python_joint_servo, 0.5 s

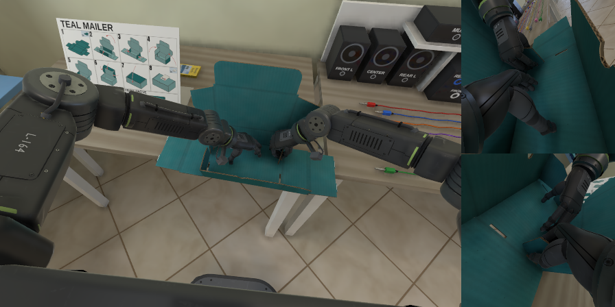R joints 67 39 -92 85 88 -46 -44, 524 -117 819, 11 -15 -98, 13 98 -14, 0, tips 15 33 104, 18 44 105, 3 42 103, -11 40 101, -19 41 91. L joints 84 23 -121 87 81 -17 5, 506 -4 814, 2 -3 -100, -40 92 -3, 80, tips 13 7 102, 18 -89 104, 3 -82 105, -10 -90 102, -24 -88 86. Torso joints 738. Base. Head 5 55. Camera 116 7 1397, 57 5 -82, 9 -100 0
right.servo_j([1.176, 0.673, -1.600, 1.485, 1.539, -0.806, -0.767])
right.gripper.move(0.000)
right.move_thumb(0.015, 0.033, 0.104)
right.move_index(0.018, 0.044, 0.105)
right.move_middle(0.003, 0.042, 0.103)
right.move_ring(-0.011, 0.040, 0.101)
right.move_little(-0.019, 0.041, 0.091)
left.servo_j([1.460, 0.393, -2.119, 1.518, 1.413, -0.303, 0.080])
left.gripper.move(0.080)
left.move_thumb(0.013, 0.007, 0.102)
left.move_index(0.018, -0.089, 0.104)
left.move_middle(0.003, -0.082, 0.105)
left.move_ring(-0.010, -0.090, 0.102)
left.move_little(-0.024, -0.088, 0.086)
torso.move(0.738)
base.move(0.000, 0.000, 0.000)
head.move(0.091, 0.968)

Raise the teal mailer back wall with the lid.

right.servo_j([1.163, 0.655, -1.599, 1.439, 1.565, -0.813, -0.798])
right.move_thumb(0.015, 0.054, 0.095)
right.move_index(0.017, 0.033, 0.100)
right.move_middle(0.003, 0.040, 0.103)
right.move_ring(-0.010, 0.038, 0.101)
right.move_little(-0.023, 0.041, 0.091)
left.servo_j([1.448, 0.373, -2.126, 1.484, 1.469, -0.322, 0.034])
left.move_thumb(0.013, 0.007, 0.103)
left.move_index(0.017, -0.089, 0.104)
left.move_middle(0.003, -0.098, 0.105)
torso.move(0.736)
